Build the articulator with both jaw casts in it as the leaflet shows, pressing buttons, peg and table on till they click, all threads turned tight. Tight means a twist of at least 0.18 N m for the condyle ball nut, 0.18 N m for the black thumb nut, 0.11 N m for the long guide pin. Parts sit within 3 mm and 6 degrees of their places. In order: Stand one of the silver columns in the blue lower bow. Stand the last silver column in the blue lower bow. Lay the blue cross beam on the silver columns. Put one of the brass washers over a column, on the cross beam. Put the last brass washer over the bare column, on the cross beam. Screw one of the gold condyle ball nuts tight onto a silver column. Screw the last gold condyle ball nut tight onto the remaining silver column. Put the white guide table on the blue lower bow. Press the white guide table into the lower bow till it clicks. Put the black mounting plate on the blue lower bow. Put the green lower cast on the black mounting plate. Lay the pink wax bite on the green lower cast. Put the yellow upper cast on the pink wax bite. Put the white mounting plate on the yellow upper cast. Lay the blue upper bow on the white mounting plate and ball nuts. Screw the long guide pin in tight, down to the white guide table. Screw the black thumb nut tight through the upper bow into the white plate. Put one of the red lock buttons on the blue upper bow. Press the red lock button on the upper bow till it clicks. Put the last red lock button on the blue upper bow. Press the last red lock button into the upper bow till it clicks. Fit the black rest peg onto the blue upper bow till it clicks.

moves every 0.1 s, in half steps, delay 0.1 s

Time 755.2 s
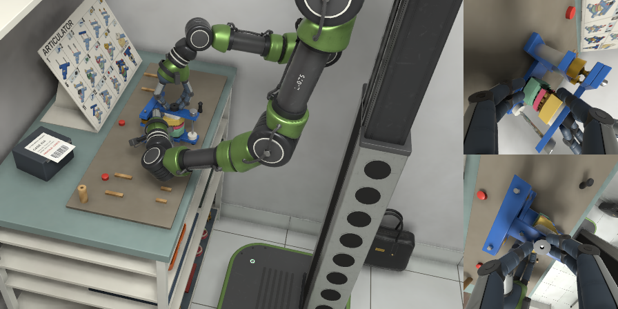C544 R478745557501600500593499537022t500480645i512517646m488520646e580694569 L471761547505558582468423556050t500534645i512467646m488467646e540693466

R504498497500366502500t500500501
R502498498498356502500t500501500
R502498498498352502500t500501500i500502500m500501500
R502496498496350501500
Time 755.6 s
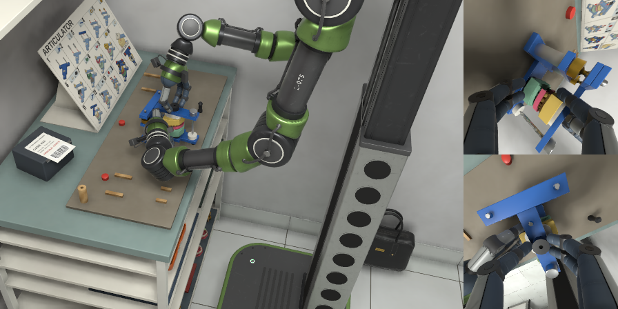C544 R478745556501600502547498588024t500478645i512518646m488520646e574694569 L471761547505557582469423556050t500534645i512467646m488467646e541693466

R502496498498352500500t500501500i500500501m500499500
R502496498498380500500m500499500
R504496497498422498500t500504499i500497499m500497499
R504498497498492498500t500508497i500494498m500494498
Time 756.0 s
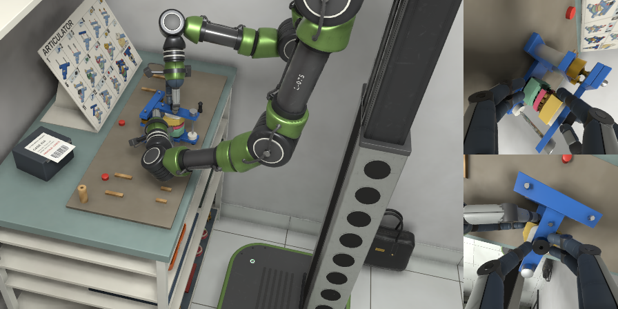C544 R478745556499600501475499597024t500479645i512519647m488520646e561693570 L471761547505558582468423556049t500534645i512467646m488467646e541693466

R502498500500560498500t500510497i500493498m500493498
R500498500500610500500
R500498500500636500500m500493498
R500498500498644500500t500509497i500494498m500492498
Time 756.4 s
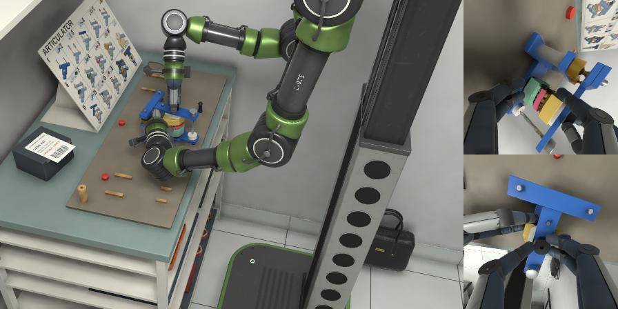C544 R478745556500600501503499600019t500481644i512516646m488518646e563693570 L471761547505557582469423556049t500534645i512467646m488467646e541693466

R500498500498648502500
R500498500498648502500
R500498500501648504500t500508497m500493498
R500496500499620504500t500503499i500498499m500497499
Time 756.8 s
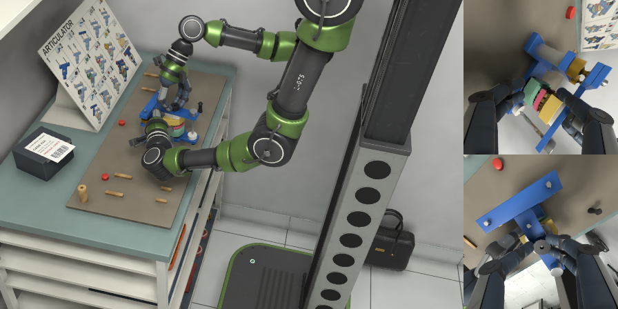C544 R478745556502600501574498567018t500481644i512516646m488518646e575694569 L471761547505557582469423556049t500534645i512467646m488467646e541693466

R500496498499578504500t500499500i500501500m500501500
R500498498499510504500t500498500i500502500m500502500
R502498498500444502500
R502498498500396502500
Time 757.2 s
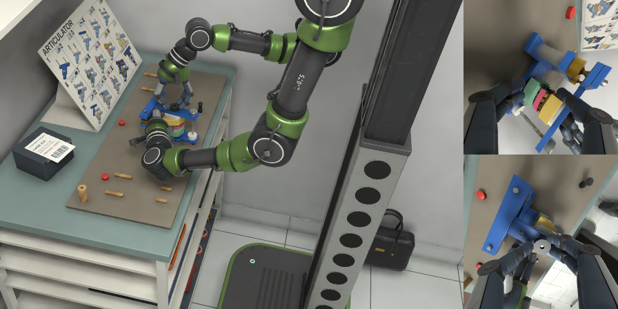C544 R478745556501600500593499536022t500480645i512518646m488520646e580694569 L471761547505557582469423556049t500534645i512467646m488467646e541693466

R502498498500368502500
R502498498498358502500
R502498498498352502500
R502496498498350500500 Lt500501500
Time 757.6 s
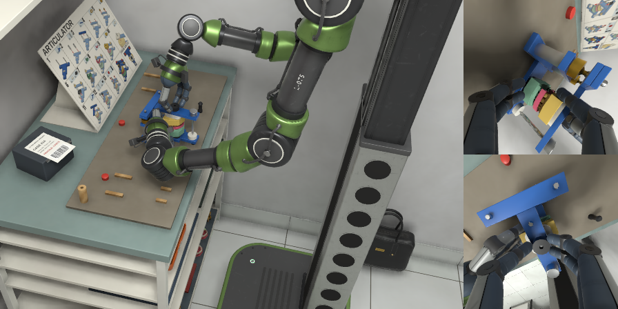C544 R478745556501600501549499587023t500479645i512518646m488520646e574694569 L471761547505558582469423556049t500534645i512467646m488467646e541693466

R502496498498350500500t500498501i500501501m500500501
R502496498498376500500t500499500
R502496498498418498500t500504499i500497499m500497499
R504498499498456498500t500509498i500493498m500493498 Lt500499500
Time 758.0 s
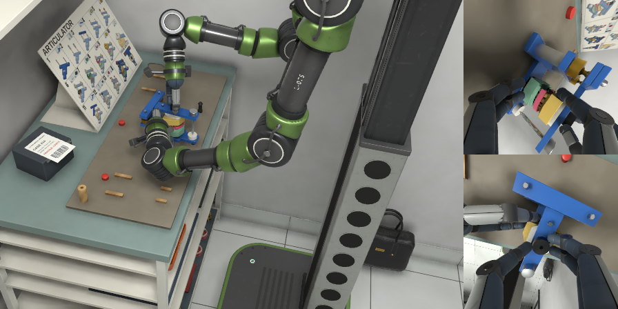C544 R478745556499600501476499597025t500478645i512519647m488520647e562693570 L471761547505558582469423556050t500535645i512467646m488467646e541693466

Rt500510497i500492497m500492497
hold
Rt500509497i500494498m500492498
R502498500
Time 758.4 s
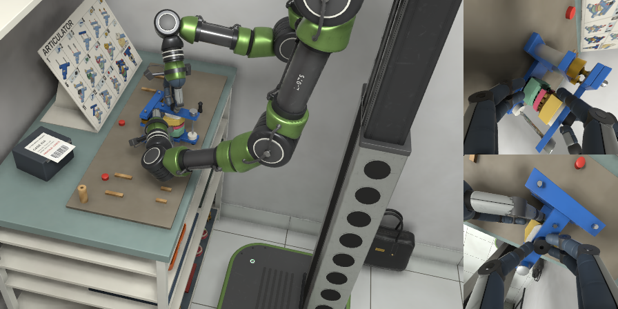C544 R478745556500600500464500593019t500481644i512516645m488518646e558692570 L471761546505557582469423556049t500534645i512467646m488467646e541693466

hold
Rm500493498
R500498500500528500500
R500498500500572500500
R500498500500612500500
R500498500500636500500
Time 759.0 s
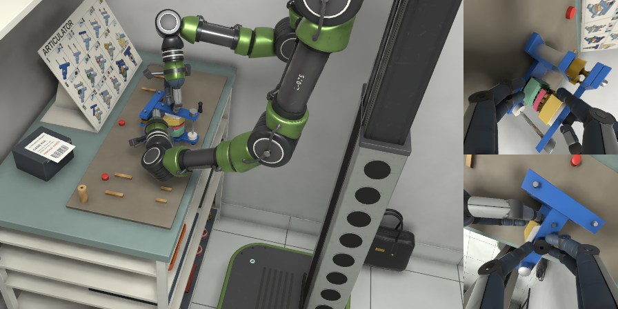C544 R478745556500600500476500597019t500481644i512516645m488518646e560693570 L471761547505557582469423556049t500534645i512467646m488467646e541693466

R500498500500646502500
R500498500500648502500
R500498500498648502500
R500498500498648502500t500508498i500495499
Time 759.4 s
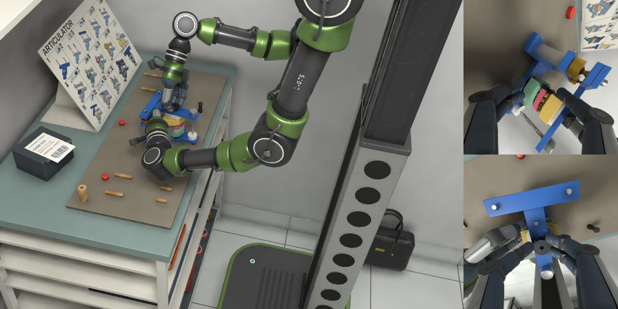C544 R478745556501600501549498587019t500481644i512516645m488518646e572694569 L471761547505557582469423556049t500534645i512467646m488467646e541693466

R498496498499622504500t500504499i500498500m500496499
R498496498499582504500t500499500i500500499m500501500
R500498498499516504500t500498500i500501500m500502500
R502498498500450502500
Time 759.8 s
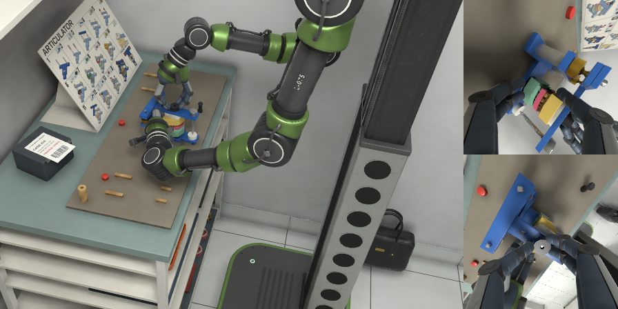C544 R478745557501600500594499535020t500481644i512517646m488519647e579694569 L471761547505557582469423556049t500534645i512467646m488467646e541693466

R504498497500400500500
R502498498500370500500
R502498498498358500500
R502496498496352503500
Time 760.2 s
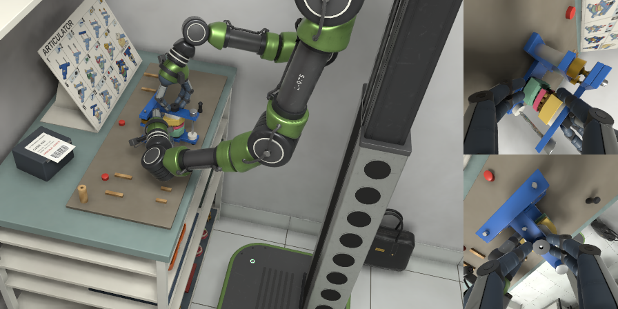C544 R478745556501600501574498567023t500479644i512518646m488520646e576694569 L471761547505557582468423556049t500534645i512467646m488467646e541693466

R502496498496352503500 Lt500501500
R504496497498352500500
R504496497498374500500t500500501i500501501m500499500
R504496497498412498500t500504499i500497499m500496499
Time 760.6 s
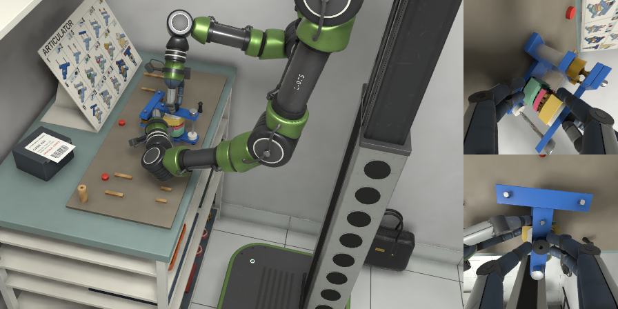C544 R478745556500600501503499600023t500478645i512517646m488520646e565693570 L471761547505558582469423556050t500534645i512467646m488467646e541693466

R502498500498476498500t500508498i500494498m500493498
R502498500500546498500t500509497i500493498m500493498 Lt500499500
R500498502500602500500t500507498
R500498502500632500500t500507498m500494498
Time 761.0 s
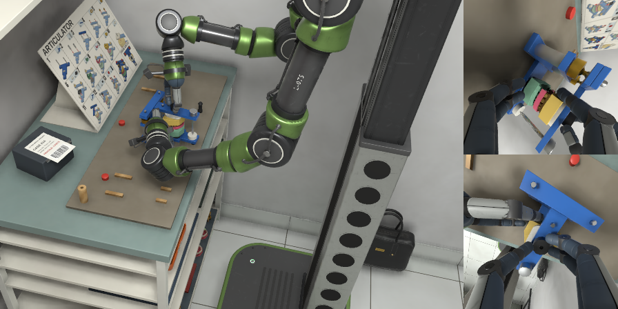C544 R478745556500600500476500597019t500480645i512516645m488518646e560693570 L471761546505557582469423556050t500535645i512467646m488467646e541693466

R500498502500644502500t500508498m500493498
R500498500498648502500t500509497i500495499
R500498500498648502500m500492498
R500498500498648502500i500494498
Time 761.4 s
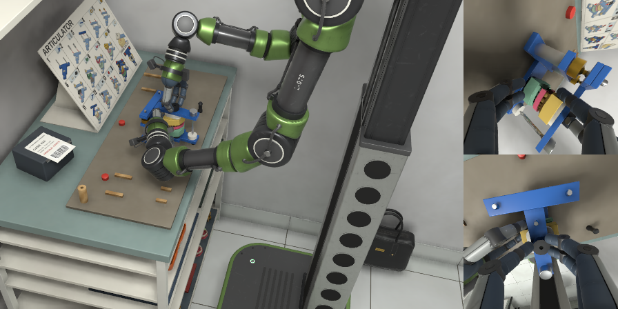C544 R478745557501600501547498588019t500481645i512515646m488518646e572694569 L471761547505557582469423556050t500534645i512467646m488467646e541693466

R500498498499626504500t500504499i500497499m500496499
R500498498499588504500t500499500i500500499m500500499
R499496496499526504500t500498500i500502500m500502500
R500498498500458502500t500498500i500502500
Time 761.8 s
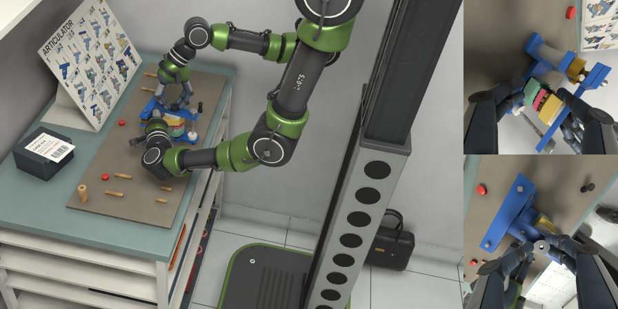C544 R478745557502600500593499536019t500481645i512515646m488519646e579694569 L471761547505557582469423556049t500534645i512467646m488467646e541693466

R502498498500404502500
R502498498500372502500
R502498498498358502500
R502496498498352502500
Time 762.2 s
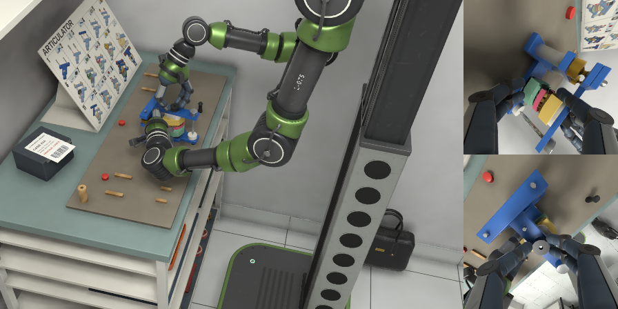C544 R478745557501600501575498566023t500478645i512517646m488520646e577694569 L471761547505557582468423556049t500534645i512467646m488467646e541693466

R502496498498350502500
R502498498498350500500
R504498497498370500500t500499501i500502501
R502496498498410498500t500503500i500498500m500497500
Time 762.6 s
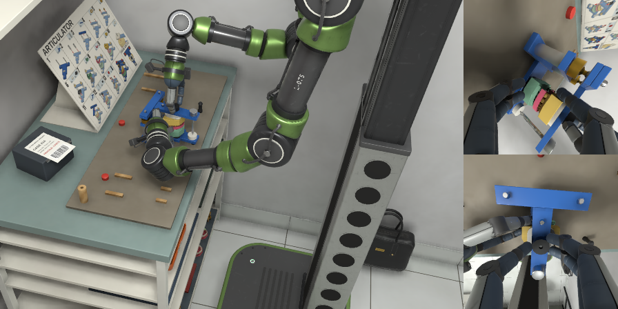C544 R478745556500600502505498600023t500478645i512517646m488520646e565693570 L471761547505558582469423556049t500534645i512467646m488467646e541693466

R502496500498470498500t500507498i500495499m500494499
R502498500500540498500t500510497i500492498m500492498
R502498500500596500500
R500498500500630500500t500509497i500494498m500492497
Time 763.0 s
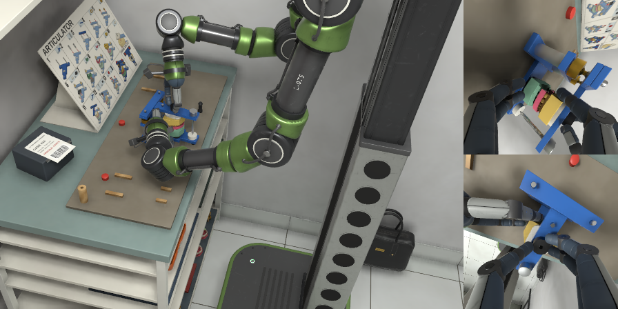C544 R478745556500600501475499597019t500480644i512515646m488518646e560693570 L471761547505557582469423556049t500534645i512467646m488467646e541693466

R500498500498642500500m500491497
R500498500498646502500
R500498500498648502500
R500498500498648502500
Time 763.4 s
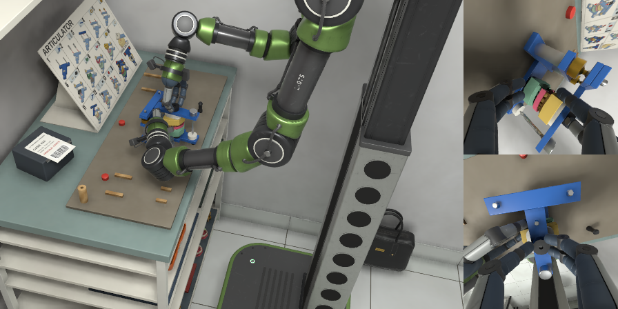C544 R478745556501600501546498589018t500481644i512514645m488518646e571694569 L471761547505557582469423556049t500534645i512467646m488467646e541693466

R498496498499630504500t500505499i500497499m500495499
R498496498499590504500t500501500i500499500m500499500
R498496498499532504500t500499500i500501500m500501500
R502498498500462502500t500498500i500502500m500501500
